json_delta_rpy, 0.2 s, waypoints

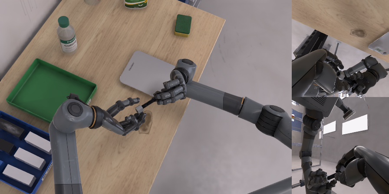R 494 182 250, -20 97 14, -61 -24 75, 7, tips 17 37 123, 25 61 124, 6 61 124, -14 43 57. L 481 256 254, 23 -97 0, 54 13 83, 36, tips 17 -21 123, 26 -73 125, 6 -73 125, -13 -40 66. Camera 88 456 1223, 39 -22 -89, -35 -93 8

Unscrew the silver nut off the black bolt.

{"right": {"position": {"x": -3.2, "y": -0.5, "z": 1.8}, "rotation": {"roll": -6.8, "pitch": 26.7, "yaw": -2.2}, "grip": 0.00, "thumb": {"thumb_x": 3.7, "thumb_y": 23.2, "thumb_z": -10.0}, "index": {"index_x": -1.0, "index_y": -14.6, "index_z": -5.7}, "middle": {"middle_x": -1.0, "middle_y": -9.6, "middle_z": -4.3}, "ring": {"ring_x": 0.1, "ring_y": 0.1, "ring_z": 0.0}}, "left": {"position": {"x": -2.2, "y": -0.3, "z": 1.1}, "rotation": {"roll": 4.4, "pitch": -19.8, "yaw": -0.7}, "thumb": {"thumb_x": 0.1, "thumb_y": 0.0, "thumb_z": 0.0}, "index": {"index_x": 0.1, "index_y": 0.0, "index_z": 0.0}, "middle": {"middle_x": 0.0, "middle_y": -0.5, "middle_z": 0.0}, "ring": {"ring_x": -0.2, "ring_y": -0.2, "ring_z": -0.1}}}
